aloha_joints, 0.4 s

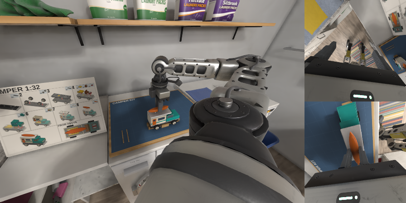R joints 78 105 -76 126 -86 90 -30, 269 -428 146, 0 -1 -100, -79 61 0, 22. L joints 133 22 -113 79 -51 94 -129, 457 102 344, 0 0 -100, 0 -100 0, 110. Torso joints 432. Base. Head -58 36. Camera 87 -74 471, 43 -69 -59, -85 -53 0
[2.314, 0.376, -1.967, 1.381, -0.890, 1.635, -2.252, 1.00, 1.368, 1.830, -1.333, 2.203, -1.508, 1.579, -0.530, 0.20, 0.432, 0.000, 0.000, 0.000, -1.012, 0.627]

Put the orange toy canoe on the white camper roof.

[2.314, 0.376, -1.967, 1.381, -0.890, 1.635, -2.252, 1.00, 1.364, 1.833, -1.341, 2.203, -1.511, 1.565, -0.531, 0.17, 0.432, 0.000, 0.000, 0.000, -1.011, 0.628]
